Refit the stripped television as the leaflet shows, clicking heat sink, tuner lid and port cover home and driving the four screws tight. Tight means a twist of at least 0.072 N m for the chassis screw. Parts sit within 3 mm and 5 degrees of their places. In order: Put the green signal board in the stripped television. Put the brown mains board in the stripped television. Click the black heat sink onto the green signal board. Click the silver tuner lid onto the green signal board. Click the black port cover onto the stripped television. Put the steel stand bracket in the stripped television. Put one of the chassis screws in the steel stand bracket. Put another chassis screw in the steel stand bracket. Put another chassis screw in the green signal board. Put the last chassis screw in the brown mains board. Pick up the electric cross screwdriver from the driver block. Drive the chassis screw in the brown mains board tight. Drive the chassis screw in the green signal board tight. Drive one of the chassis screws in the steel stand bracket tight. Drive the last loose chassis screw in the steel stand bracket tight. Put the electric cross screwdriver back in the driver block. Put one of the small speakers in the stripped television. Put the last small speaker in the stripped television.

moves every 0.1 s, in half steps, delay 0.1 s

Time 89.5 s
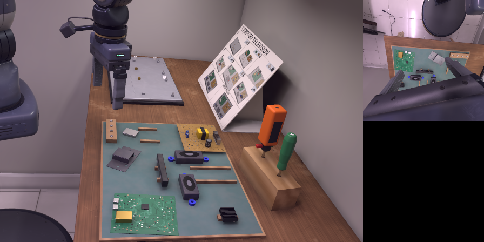C529 R473596443499600500448500585110e405505482

hold
B505498500
B517494500
B530490500
B537489500
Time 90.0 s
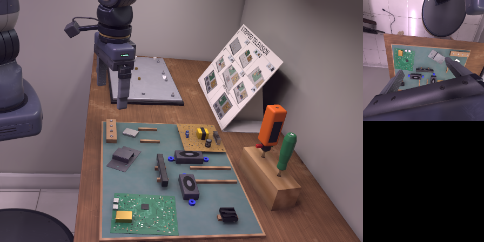C529 R479595445500600500448500585110e412505484

B533490500
B520493500
hold
hold
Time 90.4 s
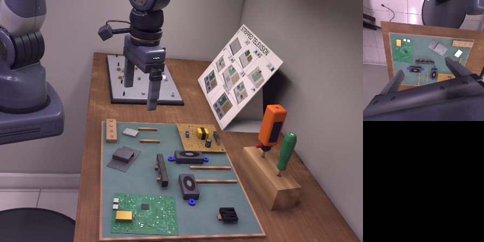C529 R490596447499600500448500585110e422505486

hold
hold
hold
hold
